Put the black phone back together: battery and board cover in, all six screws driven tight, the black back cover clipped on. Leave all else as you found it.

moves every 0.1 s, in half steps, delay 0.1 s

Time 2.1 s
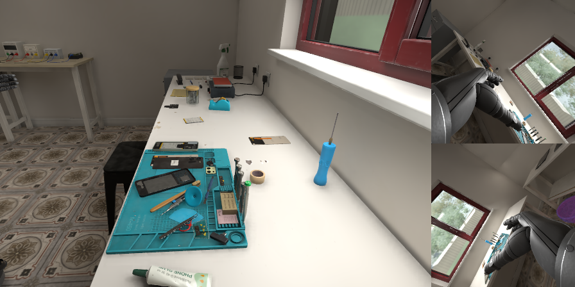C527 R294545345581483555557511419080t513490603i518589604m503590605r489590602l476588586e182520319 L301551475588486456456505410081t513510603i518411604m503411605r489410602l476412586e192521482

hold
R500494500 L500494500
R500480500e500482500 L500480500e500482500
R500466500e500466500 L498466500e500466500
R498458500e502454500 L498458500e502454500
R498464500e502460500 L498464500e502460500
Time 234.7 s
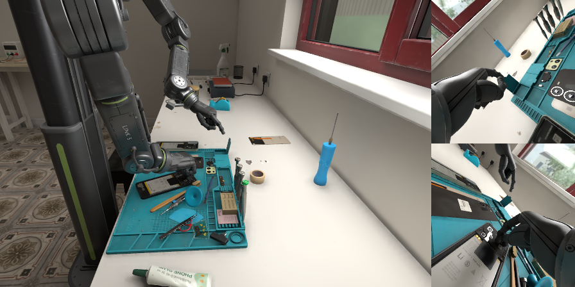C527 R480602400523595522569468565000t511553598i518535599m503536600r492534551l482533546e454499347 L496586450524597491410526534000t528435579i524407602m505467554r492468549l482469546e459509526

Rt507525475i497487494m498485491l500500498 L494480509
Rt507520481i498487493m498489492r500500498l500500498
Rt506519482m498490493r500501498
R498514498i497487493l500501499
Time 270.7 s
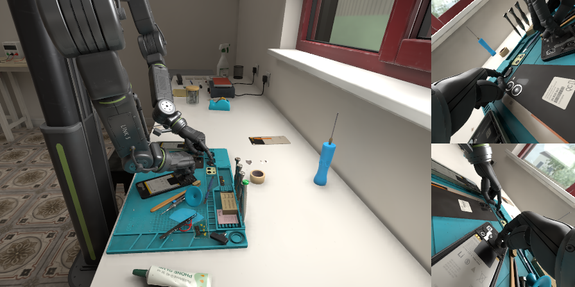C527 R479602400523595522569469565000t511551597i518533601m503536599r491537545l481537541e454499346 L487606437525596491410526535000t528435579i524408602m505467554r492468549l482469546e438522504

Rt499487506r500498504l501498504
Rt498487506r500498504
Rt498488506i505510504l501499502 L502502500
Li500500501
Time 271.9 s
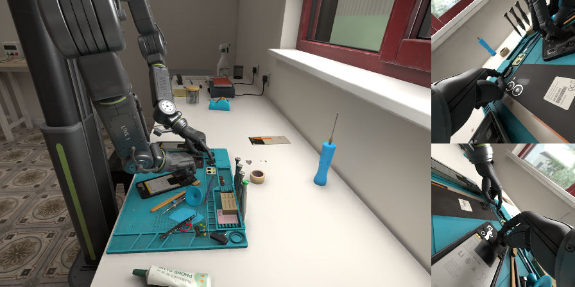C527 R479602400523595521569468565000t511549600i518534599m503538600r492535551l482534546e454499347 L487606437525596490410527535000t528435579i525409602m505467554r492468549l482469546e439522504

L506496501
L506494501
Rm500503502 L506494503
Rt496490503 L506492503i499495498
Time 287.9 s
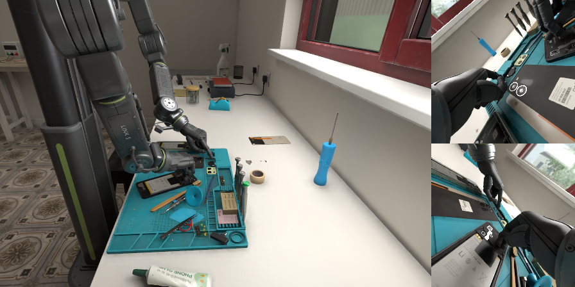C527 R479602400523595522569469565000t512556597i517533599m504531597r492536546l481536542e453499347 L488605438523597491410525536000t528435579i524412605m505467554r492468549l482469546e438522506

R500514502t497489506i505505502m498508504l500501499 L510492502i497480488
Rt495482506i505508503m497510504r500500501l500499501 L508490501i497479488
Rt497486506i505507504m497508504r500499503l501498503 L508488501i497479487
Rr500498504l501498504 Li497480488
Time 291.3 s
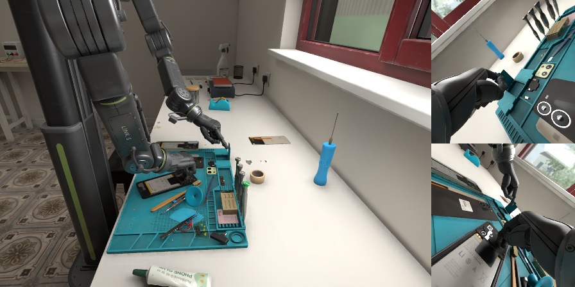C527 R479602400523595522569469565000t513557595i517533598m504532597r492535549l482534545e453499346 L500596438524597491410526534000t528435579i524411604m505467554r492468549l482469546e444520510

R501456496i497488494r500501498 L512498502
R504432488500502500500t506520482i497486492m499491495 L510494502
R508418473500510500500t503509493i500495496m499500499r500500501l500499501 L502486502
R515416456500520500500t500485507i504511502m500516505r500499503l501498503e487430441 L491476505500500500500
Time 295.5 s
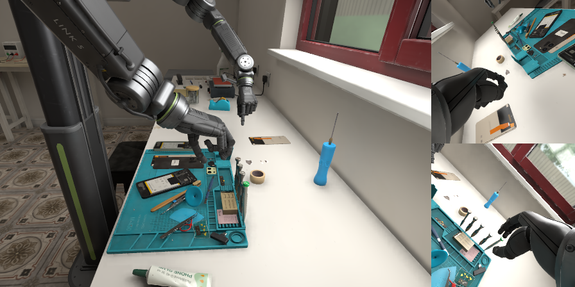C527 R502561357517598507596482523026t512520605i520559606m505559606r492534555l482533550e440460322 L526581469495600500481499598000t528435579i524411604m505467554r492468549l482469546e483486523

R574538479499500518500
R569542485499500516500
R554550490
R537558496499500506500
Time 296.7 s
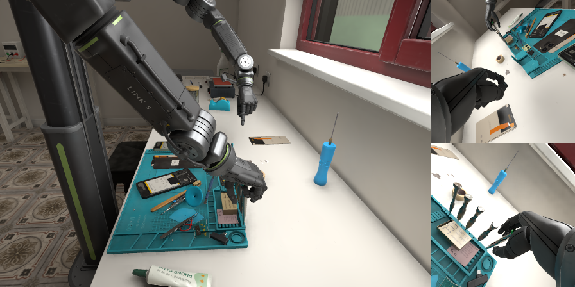C527 R516583354506600507597493523026t512520605i520559606m505559606r492534555l482533550e450481331 L526581469494600500481499598000t528435579i524411604m505467554r492468549l482469546e483486523

hold
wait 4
Rt500507500i500494500m500494500
hold
Ri500493500m500494500
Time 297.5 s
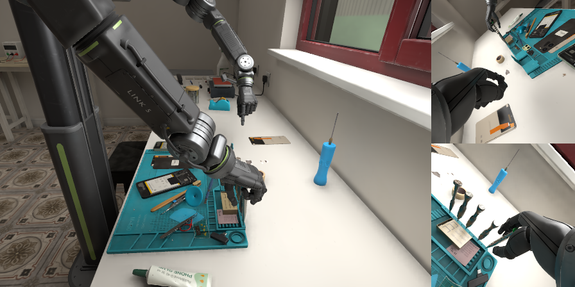C527 R516584353506600506597493523021t512523605i520557606m505556606r492534555l482533550e450481331 L526581469494600500481499598000t528435579i524411604m505467554r492468549l482469546e483486523

Rt500507499i500493499m500494499
Rt500506500i500493500m500494500
Rt500506500i500494500m500494500
Rt500505500i500495500m500495500
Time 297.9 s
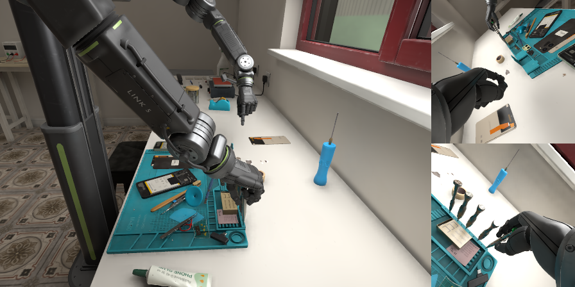C527 R516584353506600506597493523006t512531605i520549606m505549606r492534555l482533550e450481331 L526581469494600500481499598000t528435579i524411604m505467554r492468549l482469546e483486523

Rt500503499i499498499m500498499
Rt501505498i499497499m500498498r500500499l500500499
Ri499498499r500500498
Rl500500498
Rt500504499r500500498
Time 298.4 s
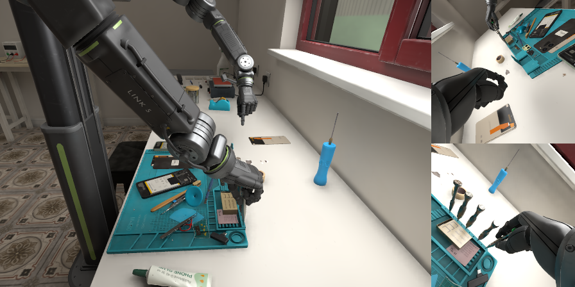C527 R516584353506600506597493523003t513532605i520547606m505548605r492534554l482533549e450481331 L526581469494600500481499598000t528435579i524411604m505467554r492468549l482469546e483486523

R498498502
hold
hold
hold
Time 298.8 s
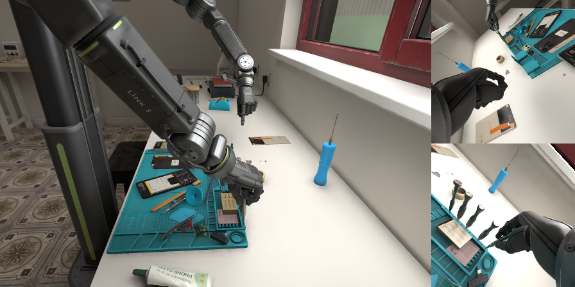C527 R516584353506600506597493523003t512532605i520547606m505548605r492534553l482533548e450481331 L526581469494600500481499598000t528435579i524411604m505467554r492468549l482469546e483486523

R498496502r500501499l500501499
R498492502
R498486500
R498482500
R498476500
R496472501
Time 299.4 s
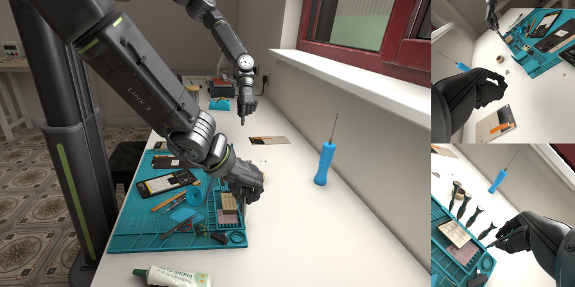C527 R516582353506600506597493523003t512532605i520547606m505548605r492534552l482534547e450479330 L526581469494600500481499598000t528435579i524411604m505467554r492468549l482469546e483486523

R498470502
R498470502
R498476502
hold
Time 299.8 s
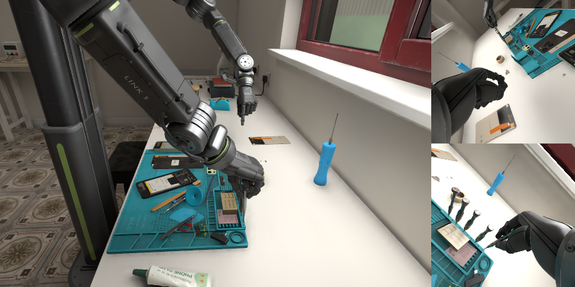C527 R516578353506600506597492523003t512532605i520547606m505548605r492534552l482534547e451475329 L526581469494600500481499598000t528435579i524411604m505467554r492468549l482469546e483486523

hold
hold
R498498502
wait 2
R486492502500498500500
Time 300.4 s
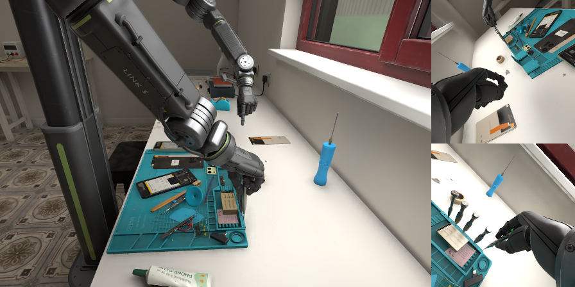C527 R516577353506600506597493523003t512532605i520547606m505548605r492534552l482534547e451474328 L526581469494600500481499598000t528435579i524411604m505467554r492468549l482469546e483486523

R471486502498496502500
R449476500498492502500
R433468504497488504500
R419462514497484506500
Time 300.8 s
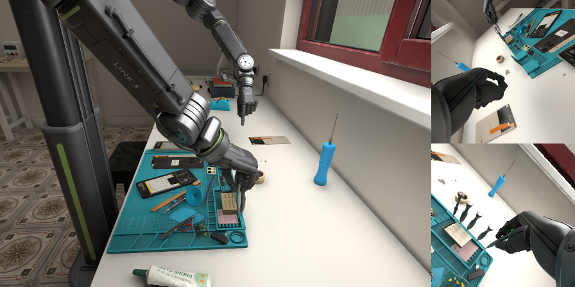C527 R509574353505600506596494527003t512532605i520547606m505548605r492534552l482534547e448470326 L526581469494600500481499598000t528435579i524411604m505467554r492468549l482469546e483486523

R420460530497482506500
R434468558497482504500
R456480586500482502500
R474490611500480502500
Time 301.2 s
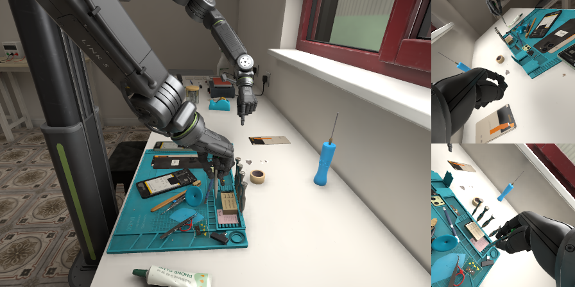C527 R498569360503600504593496536003t512532605i520547606m505548605r492534552l482534547e445464323 L526581469495600500481499598000t528435579i524411604m505467554r492468549l482469546e483486523

R486496625500480502500
R494496631500480500500
R495498633500480500500
R495498635500480500500
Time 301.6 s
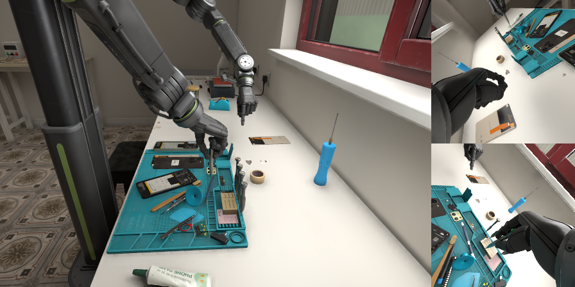C527 R497568381502600504589496546003t512532605i520547606m505548605r492534552l482534547e452468327 L526581469494600500481499598000t528435579i524411604m505467554r492468549l482469546e483486523

R495498635500480500500
R497498633500480500500e584530556
R501498634500480500500e606518573
R514498630500480500500e630498598
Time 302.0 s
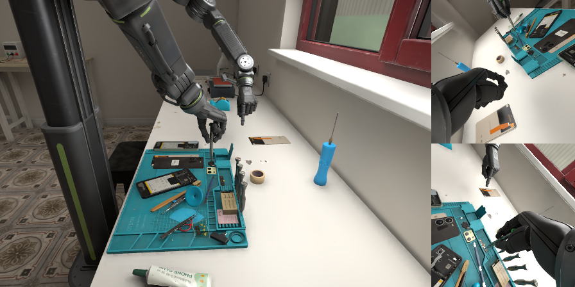C527 R497569402501600505583496555003t512532605i520547606m505548605r492534552l482534547e465473335 L526581469495600500481499598000t528435579i524411604m505467554r492468549l482469546e483486523

R527500624500480500500e643482622
R537514611500482500500e627484629
R540530595500482500500e596500622
R533548576498484500500
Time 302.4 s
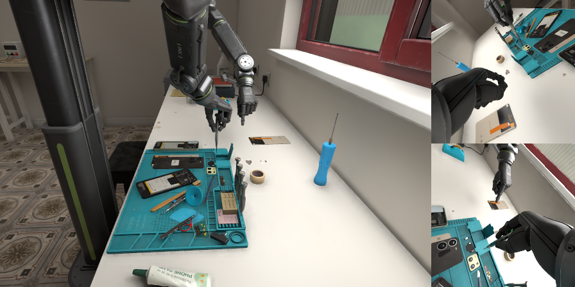C527 R503571421500600505577497564003t512532605i520547606m505548605r492534552l482534547e486471354 L526581469494600500481499598000t528435579i524411604m505467554r492468549l482469546e483486523

R524558556500486500500
R514554539500488500500
R508542524
R504526513
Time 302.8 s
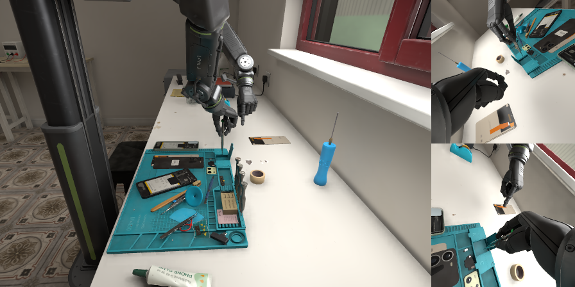C527 R506579428500600505572497569003t512532605i520547606m505548605r492534552l482534547e490477364 L526581469495600500481499598000t528435579i524411604m505467554r492468549l482469546e483486523

hold
hold
hold
hold
hold
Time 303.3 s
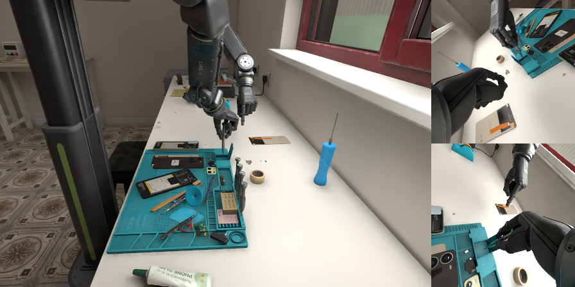C527 R507581429500600505572497570003t512532605i520547606m505548605r492534552l482534547e489479365 L526581469494600500481499598000t528435579i524411604m505467554r492468549l482469546e483486523

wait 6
R500498500
hold
hold
R498506500
R498514500
R496520499
R498522500
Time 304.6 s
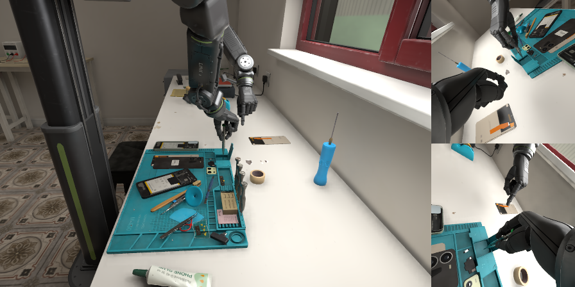C527 R507583429500600505572497570003t512532605i520547606m505548605r492534552l482534547e489480365 L526581469494600500481499598000t528435579i524411604m505467554r492468549l482469546e483486523

R498520500
R496522499
R498520500
R498518500
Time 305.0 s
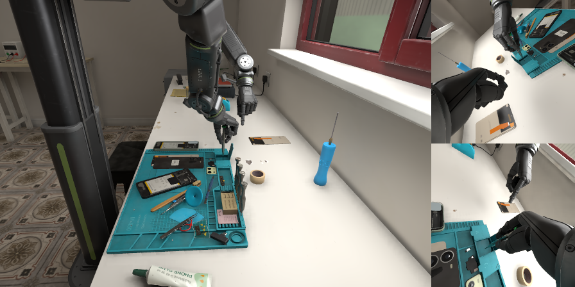C527 R507586429500600505572497569002t512532605i520547606m505548605r492534552l482534547e488483366 L526581469495600500481499598000t528435579i524411604m505467554r492468549l482469546e483486523

R498514500
R498512500
R498510500
R498508500
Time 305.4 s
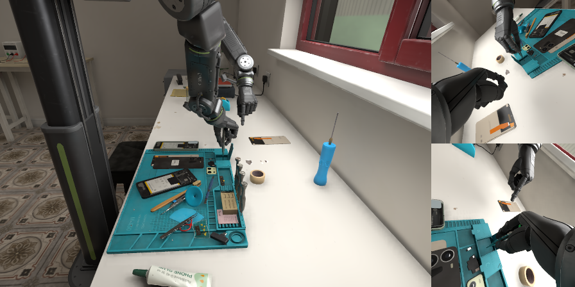C527 R507588429500600505572497570002t512532605i520547606m505548605r492534552l482534547e487484367 L526581469495600500481499598000t528435579i524411604m505467554r492468549l482469546e483486523

hold
hold
hold
hold
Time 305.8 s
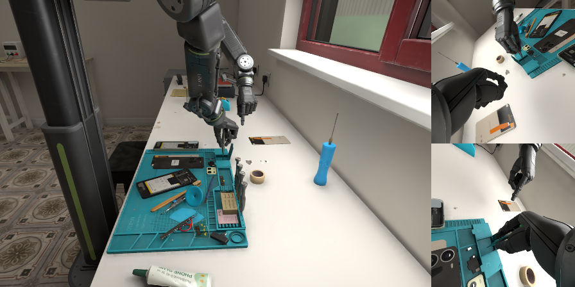C527 R507588429500600505572497570002t512532605i520547606m505547605r492534552l482534547e487485367 L526581469495600500481499598000t528435579i524411604m505467554r492468549l482469546e483486523

hold
Rt501505498m500500501
hold
hold
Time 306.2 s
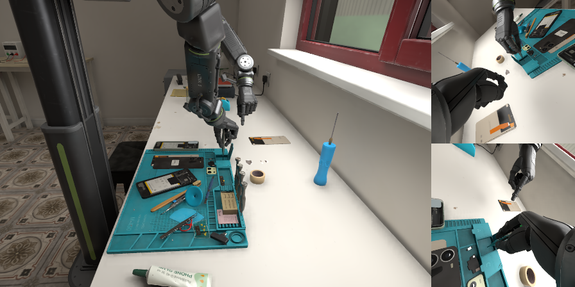C527 R507589429500600505572497570003t512532604i520546605m505548605r492534552l482534547e487485367 L526581469495600500481499598000t528435579i524411604m505467554r492468549l482469546e483486523

R498498500
R498494500
R498490500
R498486500
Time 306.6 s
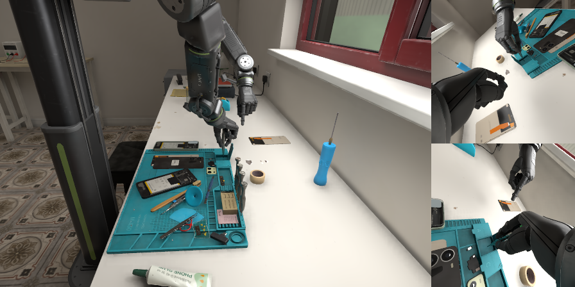C527 R507588429500600505572497570003t512532604i520547606m505548606r492534552l482534547e487484367 L526581469494600500481499598000t528435579i524411604m505467554r492468549l482469546e483486523

R496486499m500498499
R498486502
hold
hold
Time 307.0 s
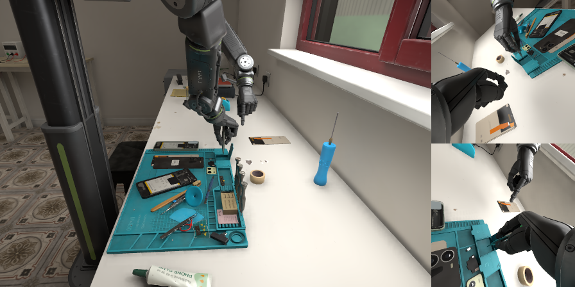C527 R507586429500600505572497569003t512532604i520547606m505548606r492534552l482534547e488483366 L526581469495600500481499598000t528435579i524411604m505467554r492468549l482469546e483486523

hold
R498498500
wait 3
R505500495498498502500
R509502491495498503500
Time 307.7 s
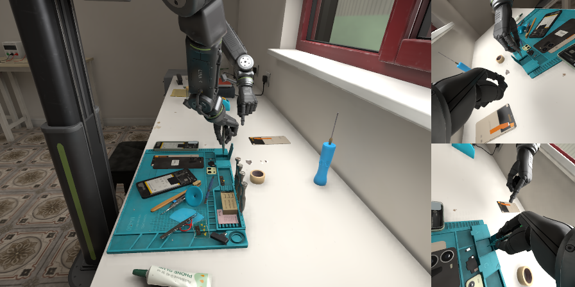C527 R507586429500600505572497570003t512532604i520547606m505548606r492534552l482534547e488482366 L526581469494600500481499598000t528435579i524411604m505467554r492468549l482469546e483486523

R516504488493500503500
R516504488493500505500
R511502492493500503500
R505500495
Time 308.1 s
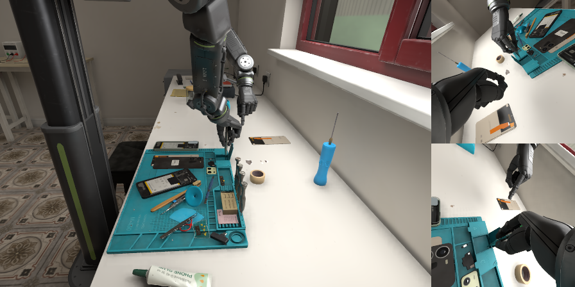C527 R510587427497600501571501570003t512532604i520547606m505548606r492534552l482534547e490481368 L526581469494600500481499598000t528435579i524411604m505467554r492468549l482469546e483486523

hold
hold
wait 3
R500502500
R500504498
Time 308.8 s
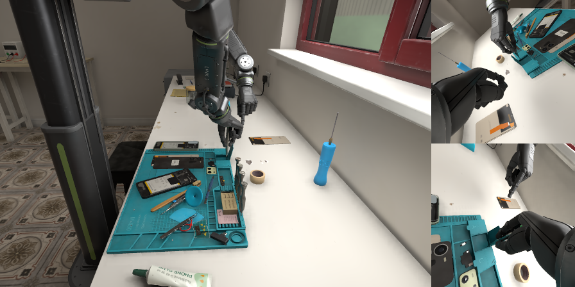C527 R510587426497600500571502570003t512532604i520547606m505548606r492534552l482534547e490480369 L526581469494600500481499598000t528435579i524411604m505467554r492468549l482469546e483486523

R500506498
R500504498
hold
R500502500
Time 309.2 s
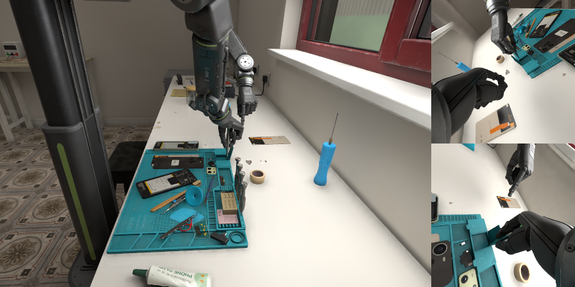C527 R510588426497600500571502570003t512532604i520547606m505548606r492534552l482534547e490481369 L526581469494600500481499598000t528435579i524411604m505467554r492468549l482469546e483486523

R500500500t500504499m500498499
hold
R500498500
hold
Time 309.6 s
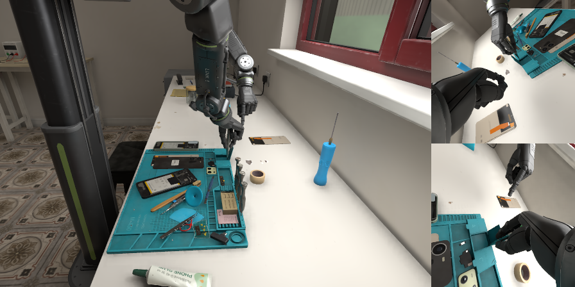C527 R511588426497600500571502570003t512532604i520547606m505548606r492534552l482534547e490481369 L526581469494600500481499598000t528435579i524411604m505467554r492468549l482469546e483486523

hold
R496500501
hold
R493500503
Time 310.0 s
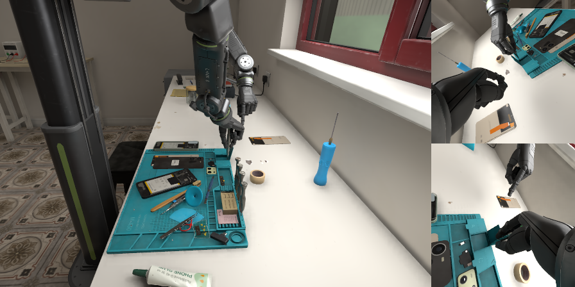C527 R511588426497600500571502570003t512532604i520547606m505548606r492534552l482534547e490481369 L526581469494600500481499598000t528435579i524411604m505467554r492468549l482469546e483486523

R493498505
R491498505
R491498507
R491498507
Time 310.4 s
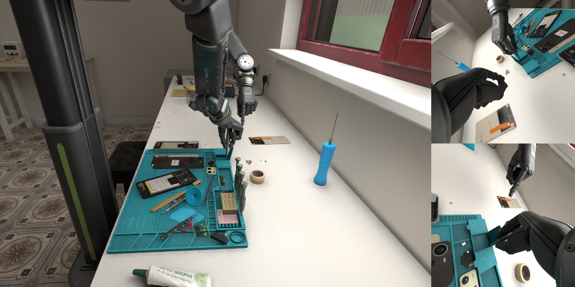C527 R510588427497600500571502570003t512532604i520547606m505548606r492534552l482534547e490481369 L526581469494600500481499598000t528435579i524411604m505467554r492468549l482469546e483486523

hold
hold
hold
hold
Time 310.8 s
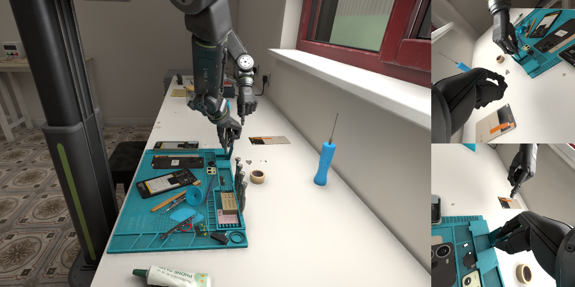C527 R509588427497600500571502570003t512532604i520547606m505548606r492534552l482534547e490481370 L526581469494600500481499598000t528435579i524411604m505467554r492468549l482469546e483486523

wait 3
R500498498
R503498494
R503498492
R505498495
R503498496
R505500497
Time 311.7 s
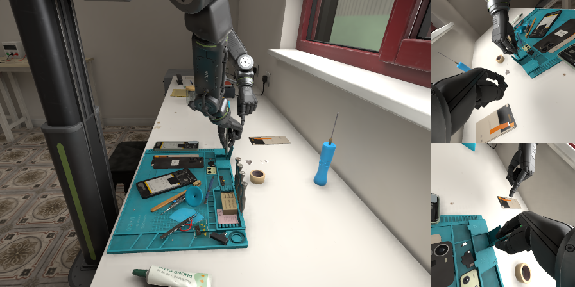C527 R510588427497600500571502570003t512532604i520547606m505548606r492534552l482534547e490481369 L526581469494600500481499598000t528435579i524411604m505467554r492468549l482469546e483486523

hold
R502500498
R502498500
R502498500
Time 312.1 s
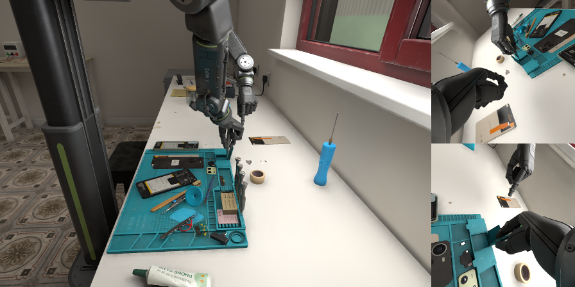C527 R511588426497600500571502570003t512532604i520547606m505548606r492534552l482534547e490481369 L526581469494600500481499598000t528435579i524411604m505467554r492468549l482469546e483486523

hold
hold
hold
hold
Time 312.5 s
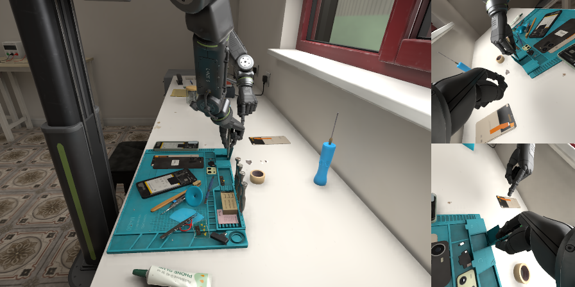C527 R511588426497600500571502570003t512532604i520547606m505548606r492534552l482534547e490481369 L526581469494600500481499598000t528435579i524411604m505467554r492468549l482469546e483486523

hold
hold
hold
hold
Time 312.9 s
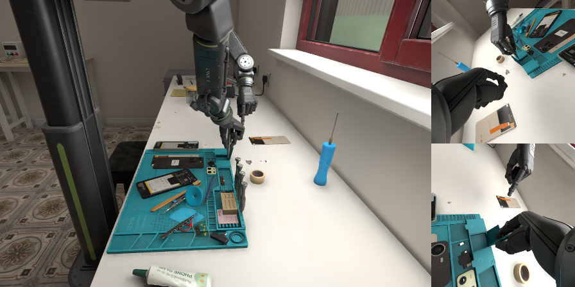C527 R511588426497600500571502570003t512532604i520547606m505548606r492534552l482534547e490481369 L526581469494600500481499598000t528435579i524411604m505467554r492468549l482469546e483486523

hold
hold
R496498499
hold
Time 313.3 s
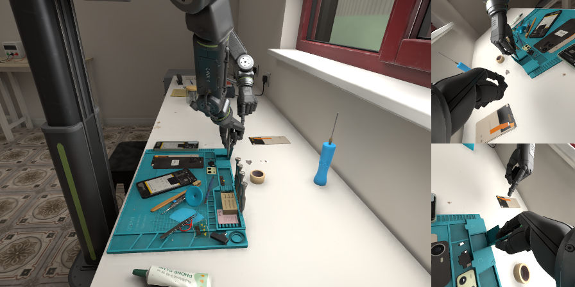C527 R511588426497600500571502570003t512532604i520547606m505548606r492534552l482534547e490481369 L526581469494600500481499598000t528435579i524411604m505467554r492468549l482469546e483486523

R494498501
hold
R493500503t501504499
R493500503
